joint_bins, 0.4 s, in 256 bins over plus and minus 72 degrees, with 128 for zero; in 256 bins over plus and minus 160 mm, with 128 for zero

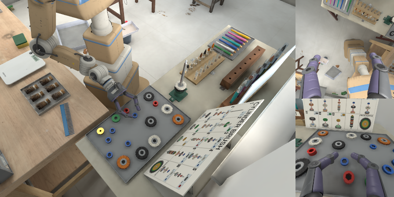R joints -20 18 -6 99 23 -18 111, 407 -441 40, 86 -32 -41, -34 -94 0, 32, tips 0 -25 146, 0 24 147. L joints 148 -1 -146 66 -78 73 -137, 421 213 479, 0 0 -100, 0 -100 0, 126, tips 0 75 146, 0 -74 147. Torso joints 575. Base. Camera 622 -822 804, -20 51 -83, 93 37 1

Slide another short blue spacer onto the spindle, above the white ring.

131 126 127 117 127 136 129 65 128 128 128 128 128 128 128 128 128 128 128 128 128 255 128 128 128 128 128 128 128 128 128 128
